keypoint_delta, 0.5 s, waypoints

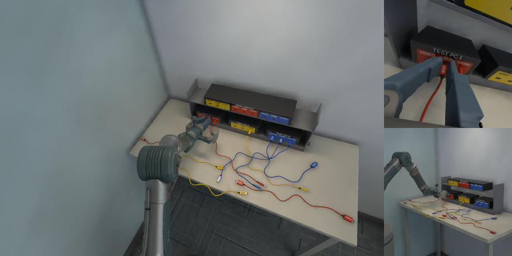R -26 872 766, 45 34 82, 88 -1 -48, 14. Base. Camera 945, -10 77 63, 99 13 0

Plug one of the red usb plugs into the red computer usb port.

R509500513511496495487496508 B500500500
